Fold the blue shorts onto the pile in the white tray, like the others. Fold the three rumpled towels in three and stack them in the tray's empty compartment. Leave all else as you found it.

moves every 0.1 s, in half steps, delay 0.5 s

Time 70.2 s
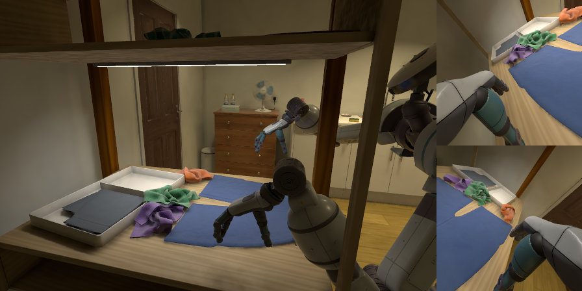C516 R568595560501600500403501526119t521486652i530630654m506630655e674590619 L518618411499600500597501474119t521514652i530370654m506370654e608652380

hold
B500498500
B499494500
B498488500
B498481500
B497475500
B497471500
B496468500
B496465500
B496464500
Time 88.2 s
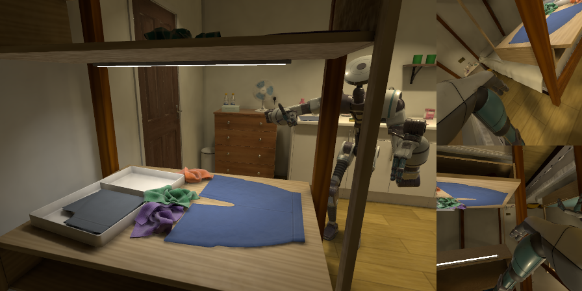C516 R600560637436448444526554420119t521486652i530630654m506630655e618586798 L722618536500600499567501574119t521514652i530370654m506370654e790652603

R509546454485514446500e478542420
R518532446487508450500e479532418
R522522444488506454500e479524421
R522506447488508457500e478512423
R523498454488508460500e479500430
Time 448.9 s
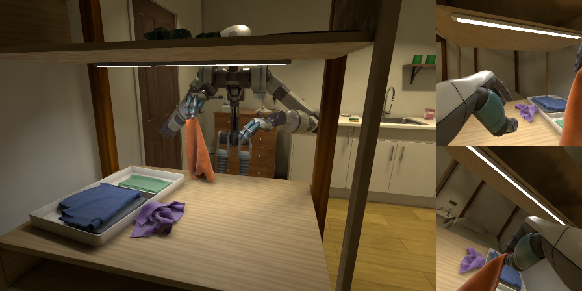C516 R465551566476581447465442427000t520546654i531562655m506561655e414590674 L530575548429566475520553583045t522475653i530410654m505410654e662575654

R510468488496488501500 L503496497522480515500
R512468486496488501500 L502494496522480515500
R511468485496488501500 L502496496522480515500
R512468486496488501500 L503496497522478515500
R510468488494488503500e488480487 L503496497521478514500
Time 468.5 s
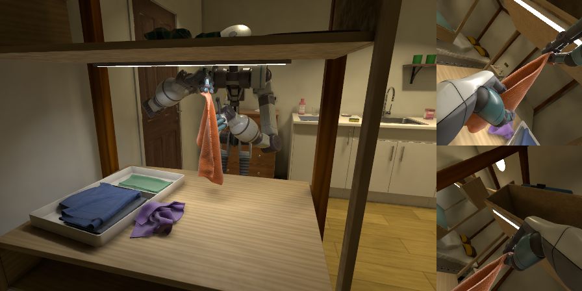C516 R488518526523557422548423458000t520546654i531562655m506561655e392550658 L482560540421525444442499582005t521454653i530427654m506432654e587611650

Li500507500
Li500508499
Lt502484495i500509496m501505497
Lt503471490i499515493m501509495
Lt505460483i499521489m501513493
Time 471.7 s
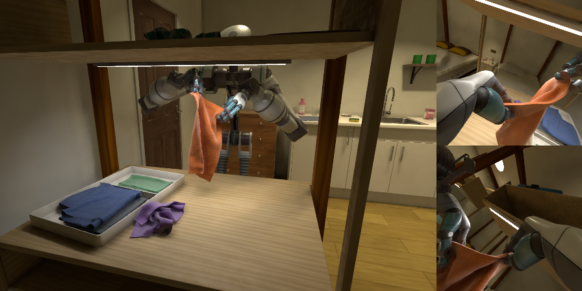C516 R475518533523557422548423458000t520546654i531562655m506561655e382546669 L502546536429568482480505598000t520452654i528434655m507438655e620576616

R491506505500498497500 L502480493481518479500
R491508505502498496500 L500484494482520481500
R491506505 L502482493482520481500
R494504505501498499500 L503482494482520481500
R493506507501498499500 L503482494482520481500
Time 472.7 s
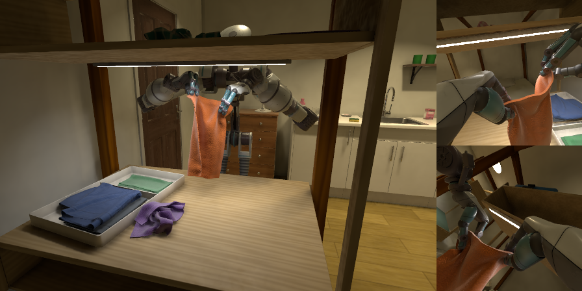C516 R471521535528558423546422458000t520546654i531562655m506561655e378544675 L504537532452585479522535591000t521452654i528434655m507438655e628559609

R494506505501498499500 L503484494482520481500
R494506505500498497500 L502482496482520481500
R491506505500498497500 L503484494481520479500
R491506505502498496500 L503484494481520479500e513464491
R493506507503498497500 L500484494482518481500
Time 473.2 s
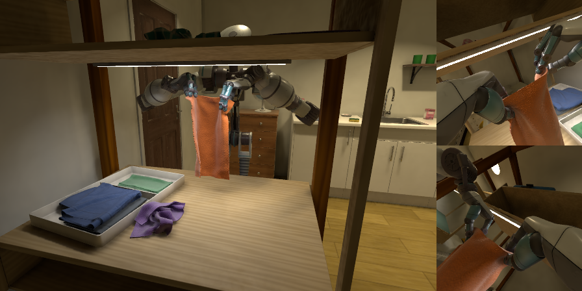C516 R469523537531557424544421458000t520546654i531562655m506561655e376543677 L505533530464589471544544578000t521452654i528434655m507438655e631551606

R495518513504496496500 L497482494484516485500
R498530518505496493500e486488521 L489482494483512491500
R502550526510496491500e489500526 L480480494484508501500
R506566533513494488500 L471478492486506508500
R507570534515494486500 L469478490485504511500
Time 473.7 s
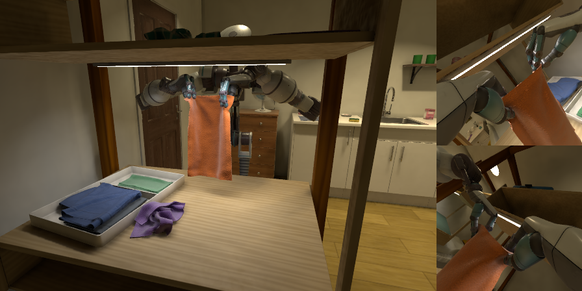C516 R467524539534557425543420458000t520546654i531562655m506561655e374541680 L506529528475589461565545561000t521452654i528434655m507438655e633543603

R509570533513494488500 L471480492485502511500
R505544520509496492500 L482488495
hold
hold
hold
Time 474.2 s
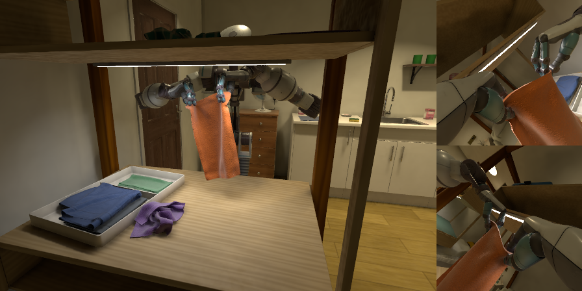C516 R468536545541560431539420453000t520546654i531562655m506561655e371541687 L502523526473583451571552548000t521452654i528434655m507438655e631543602

hold
hold
L500498500
hold
hold
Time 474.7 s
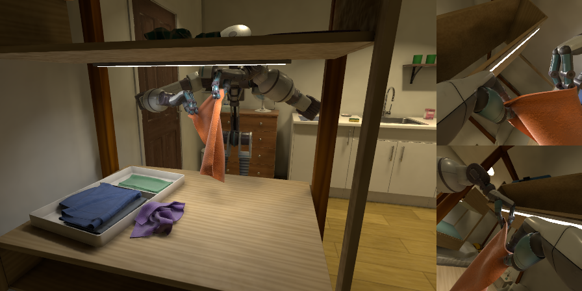C516 R469544549545561435536421450000t520546654i531562655m506561655e370541689 L498521525470579447569557545000t521452654i528434655m507438655e629544602

hold
hold
hold
hold
hold
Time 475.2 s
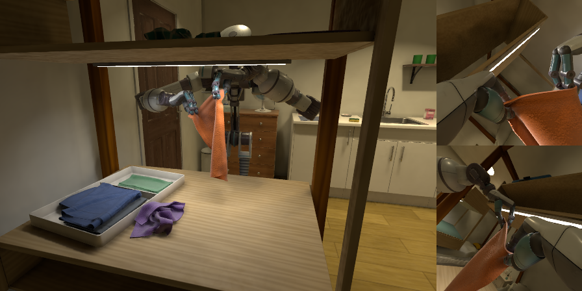C516 R469544549545561436536421450000t520546654i531562655m506561655e370541689 L498521525470579447569557545000t521452654i528434655m507438655e629544602

hold
hold
hold
hold
hold
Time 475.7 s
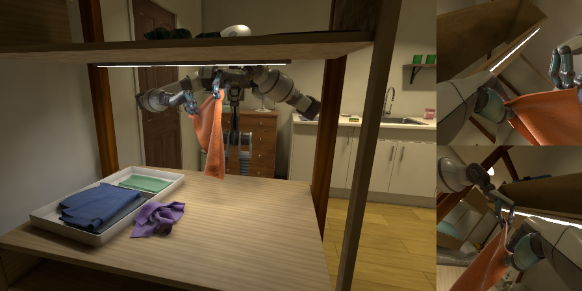C516 R469544549545562436536421450000t520546654i531562655m506561655e370541689 L498521525470579447569557545000t521452654i528434655m507438655e629544602

hold
hold
hold
hold
hold
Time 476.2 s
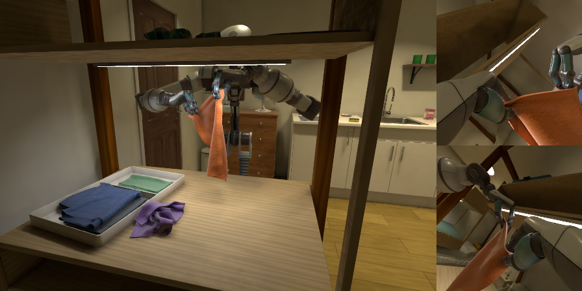C516 R469544549545562436536421450000t520546654i531562655m506561655e370541689 L498521525470579447569557545000t521452654i528434655m507438655e629544602

Rt505534486i498478490m501490495
Rt503518492i498493496m500502498
Rt502494498i500514501m500517500
Rt502479500i501526500m500532503
Rt502476501i500524500m500526501
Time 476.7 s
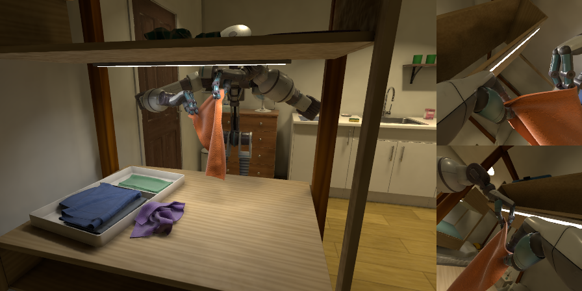C516 R469544549545562436536421450000t520546654i531562655m506561655e370541689 L498521525470579447569557545000t521452654i528434655m507438655e629544602

Rt500483501i500517499m500514499
Rt500495500i500506499m500502498
hold
hold
hold
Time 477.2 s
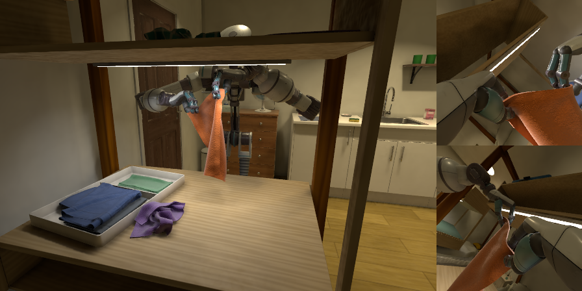C516 R469544549545562436536421450015t521541652i530575655m506577655e370541689 L499521525470579447569557545000t521452654i528434655m507438655e629544602

hold
hold
hold
hold
R494508503507502490500 L494500500497502503500
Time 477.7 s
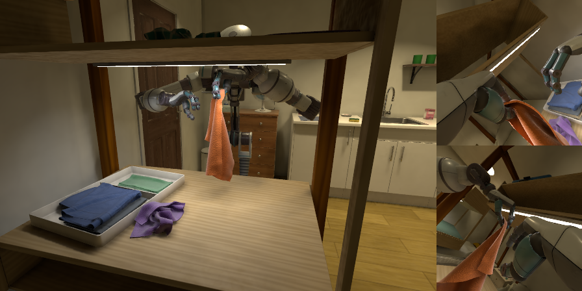C516 R469544549545562436536421450045t522525653i530591654m506591654e370541689 L498521525470579447569557545000t521452654i528434655m507438655e629544602

R487516504516506479500 L492500500496504504500
R484522504519508474500 L489500500493506504500
R484518504518508472500 L487498501493506504500
R484518504518506472500 L489500502494506505500
R484520504519506474500 L490500501496506504500
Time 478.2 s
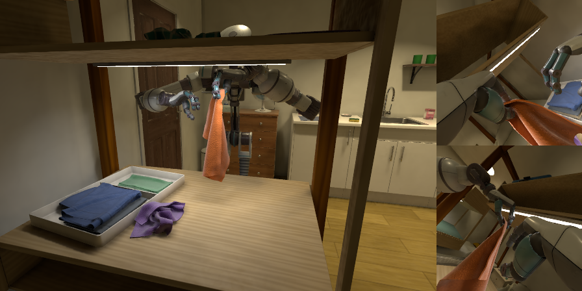C516 R469544549546562436535421450045t522525653i530591654m506591654e370542689 L498521525469579447569557545000t521452654i528434655m507438655e629545602

R484518504519508474500 L492500500496506504500
R484520504519508474500 L489500500494506505500
R484520504519506474500 L489502500494506505500
R484518504518506475500 L489498500494506505500
R486520505519508474500 L489500500494506505500
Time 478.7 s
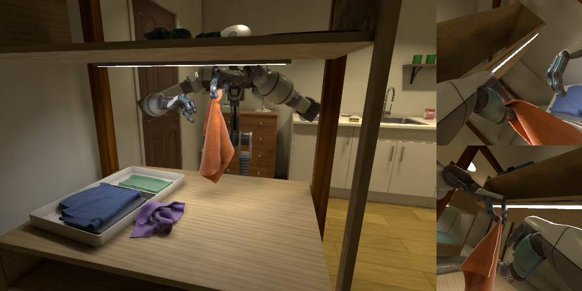C516 R466548550556560443516425436045t522525653i530591654m506591654e372551693 L495521525464575445569561539000t521452654i528434655m507438655e629547603

R486522505519508474500 L490502501496506504500
R486520505519506474500 L490502501496506504500
R486518505518506475500 L489498500494506505500
R487520504519508474500 L489502500494506505500
R487522504519508474500 L489500500494506505500
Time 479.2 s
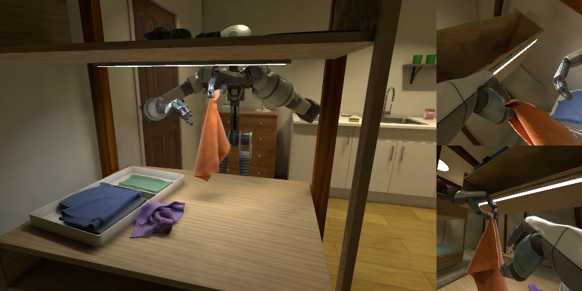C516 R462553551566555449495436423045t522525653i530591654m506591654e375560698 L492521525458571443568566532000t521452654i528434655m507438655e629548603

R486520505519506474500 L490498501494506505500
R486520505518506475500 L490498501494506505500
R486520505519508474500 L489500500496506504500
R486520505519508474500 L489500500496506504500
R486520505519506474500 L489500500494506505500
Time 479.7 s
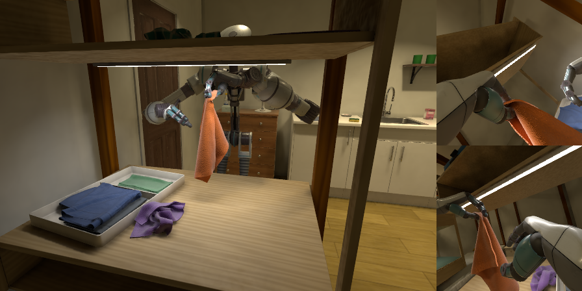C516 R459558553576546455474457414045t522525653i530591654m506591654e380570703 L489521525452566443566571525000t521452654i528434655m507438655e628551604

R486522505519506474500 L489502500494506505500
R486522505518508475500 L487502501496506504500
R488520505517506477500 L490500501496506504500
R493512504511504485500 L494498500
hold
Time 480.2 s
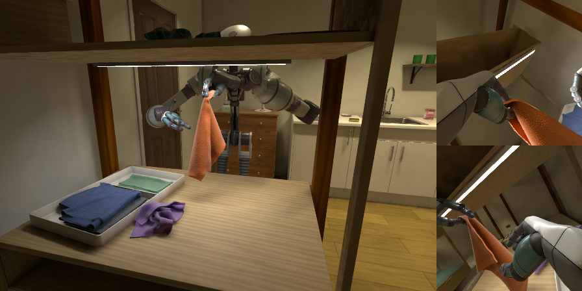C516 R455563555583536456462477410045t522525653i530591654m506591654e382575707 L486520525446562442565574519000t521452654i528434655m507438655e628551604

hold
R500498497500500500500
hold
R500500500
hold
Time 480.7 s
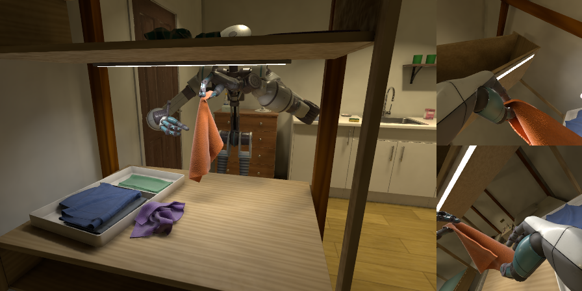C516 R452567556587524456455500411045t522525653i530591654m506591654e385579710 L483520525441557443562577513000t521452654i528434655m507438655e627551604

hold
hold
hold
hold
hold
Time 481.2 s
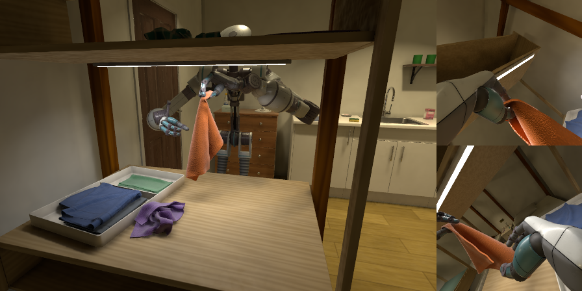C516 R452567556587524456455500411045t522525653i530591654m506591654e385579710 L483520525441557443562577513000t521452654i528434655m507438655e627551604

hold
hold
hold
hold
hold
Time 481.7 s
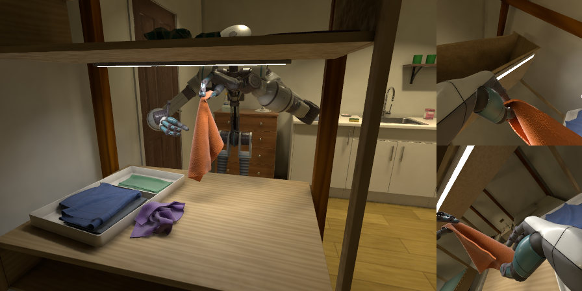C516 R452567556587524456455500411045t522525653i530591654m506591654e385579710 L483520525441557443562577513000t521452654i528434655m507438655e627551604

hold
hold
hold
hold
hold
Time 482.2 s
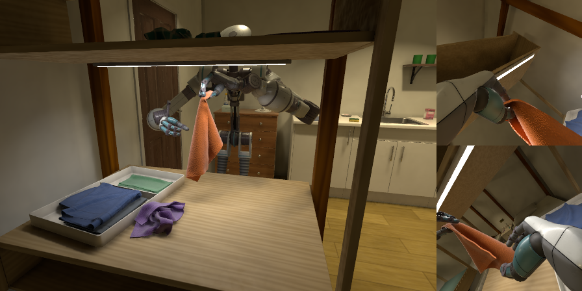C516 R452567556587524456455500411045t522525653i530591654m506591654e385579710 L483520525441557443562577513000t521452654i528434655m507438655e627551604

hold
hold
hold
hold
hold
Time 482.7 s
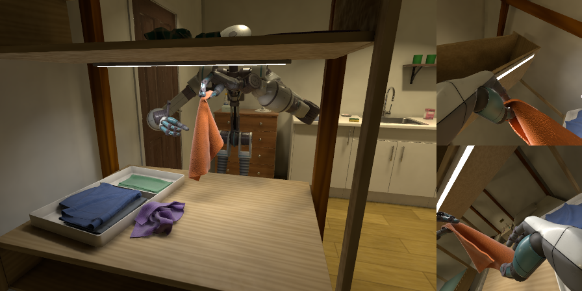C516 R452567556587524456455500411045t522525653i530591654m506591654e385579710 L483520525441557443562577513000t521452654i528434655m507438655e627551604

hold
hold
hold
hold
hold
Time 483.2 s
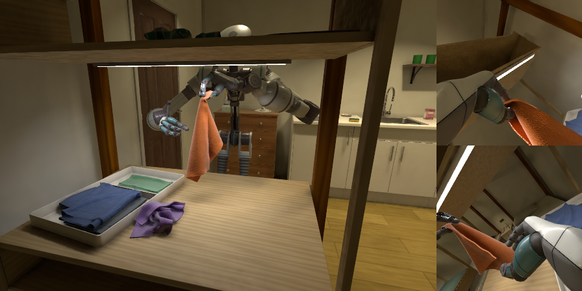C516 R452567556587524456455500411045t522525653i530591654m506591654e385579710 L483520525441557443562577513000t521452654i528434655m507438655e627551604

hold
hold
hold
hold
hold
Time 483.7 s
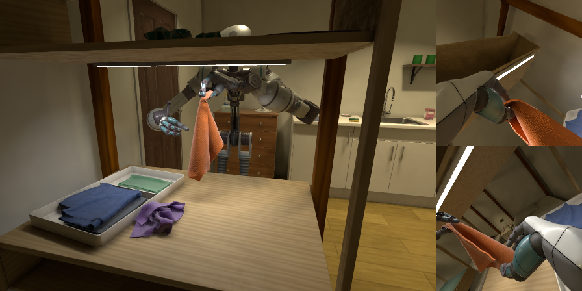C516 R452567556587524456455500411045t522525653i530591654m506591654e385579710 L483520525441557443562577513000t521452654i528434655m507438655e627551604

hold
hold
hold
hold
hold
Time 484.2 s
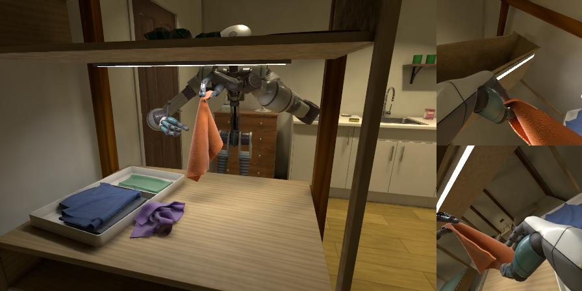C516 R452567556587524456455500411045t522525653i530591654m506591654e385579710 L483520525441557443562577513000t521452654i528434655m507438655e627551604

hold
hold
hold
hold
hold
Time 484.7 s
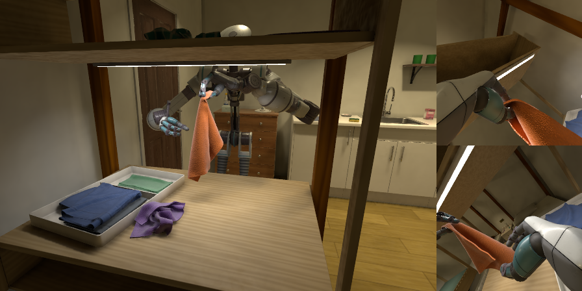C516 R452567556587524456455500411045t522525653i530591654m506591654e385579710 L483520525441557443562577513000t521452654i528434655m507438655e627551604

hold
hold
hold
hold
hold
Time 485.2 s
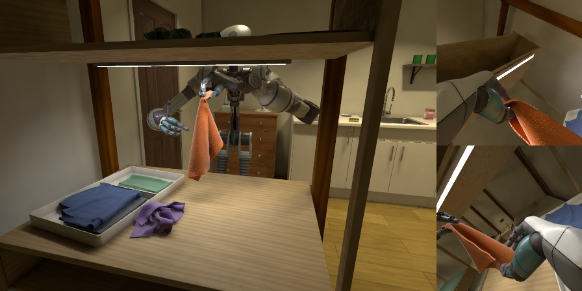C516 R452567556587524456455500411045t522525653i530591654m506591654e385579710 L483520525441557443562577513000t521452654i528434655m507438655e627551604

hold
hold
hold
hold
hold
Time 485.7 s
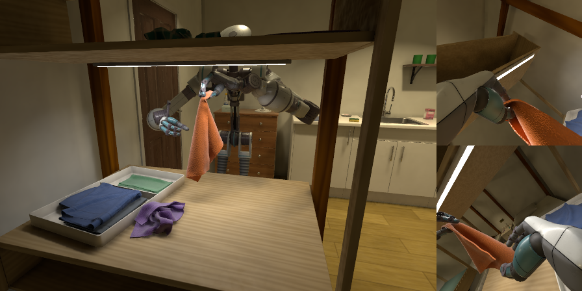C516 R452567556587524456455500411045t522525653i530591654m506591654e385579710 L483520525441557443562577513000t521452654i528434655m507438655e627551604

hold
hold
hold
hold
hold
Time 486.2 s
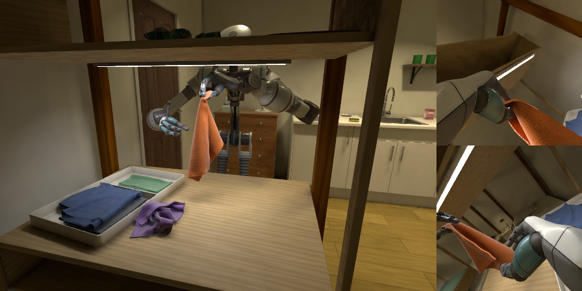C516 R452567556587524456455500411045t522525653i530591654m506591654e385579710 L483520525441557443562577513000t521452654i528434655m507438655e627551604

hold
hold
R517494489
R536488477
R547486471499498499500
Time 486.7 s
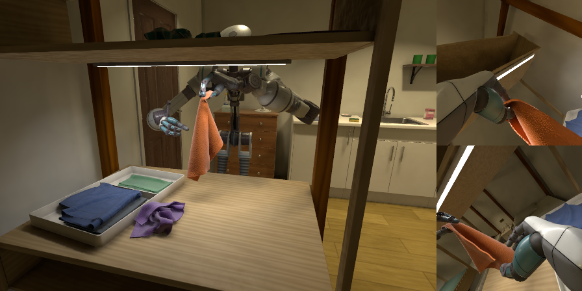C516 R452567556587524456455500411045t522525653i530591654m506591654e385579710 L483520525441557443562577513000t521452654i528434655m507438655e627551604

R547488471
R545486472500498497500
R544486473
R545494475
R548504475
R549510477
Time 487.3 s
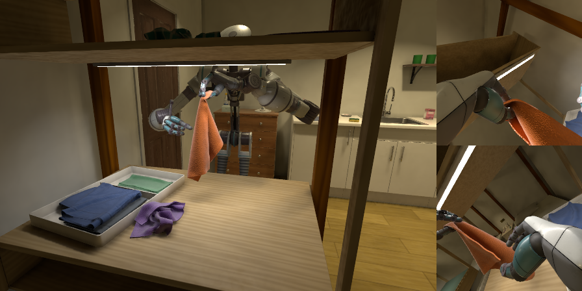C516 R458565552587524457456500410045t522525653i530591654m506591654e389582705 L483520525441557443563577513000t521452654i528434655m507438655e627551604

R548512478
R548512478
R543510479
R529506487
hold
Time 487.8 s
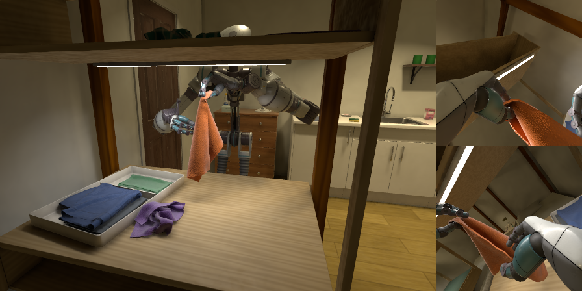C516 R472563544588523458457500410045t522525653i530591654m506591654e401589693 L483520525441557443563577513000t521452654i528434655m507438655e627551604

hold
hold
hold
hold
hold
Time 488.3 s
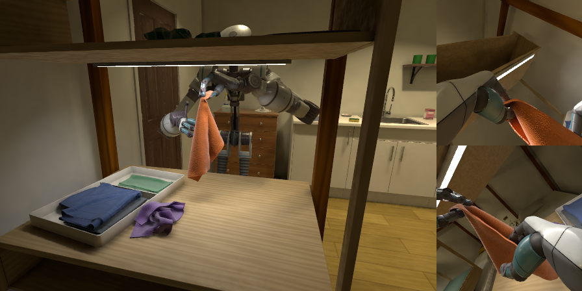C516 R482566540588523458457500410045t522525653i530591654m506591654e408593688 L483520525441557443562577513000t521452654i528434655m507438655e627551604

hold
hold
hold
hold
hold
